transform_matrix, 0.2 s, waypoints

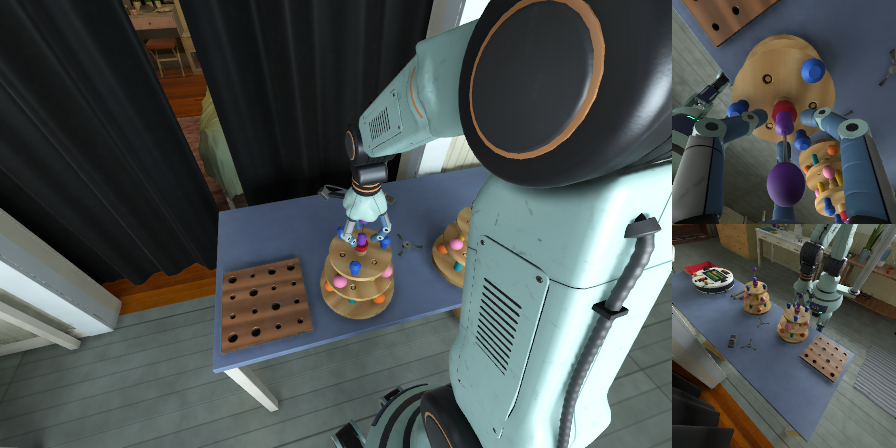R 370 -99 242, 0 -2 -100, 25 -97 1, 42, tips 0 -29 146, 25 15 147, -25 14 146. Base. Camera 40 170 745, 58 -34 -74, -51 -86 0
matrix: 0.967 0.255 -0.005 0.370 0.255 -0.967 -0.015 -0.099 -0.009 0.014 -1.000 0.242; gripper: 0.042; thumb: 0.000 -0.029 0.146; index: 0.025 0.015 0.147; middle: -0.025 0.014 0.146
base: 0.000 0.000 0.000

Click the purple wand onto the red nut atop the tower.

matrix: 0.967 0.255 -0.005 0.370 0.255 -0.967 -0.015 -0.099 -0.009 0.013 -1.000 0.248; gripper: 0.055; thumb: 0.000 -0.037 0.146; index: 0.032 0.018 0.147; middle: -0.032 0.018 0.146
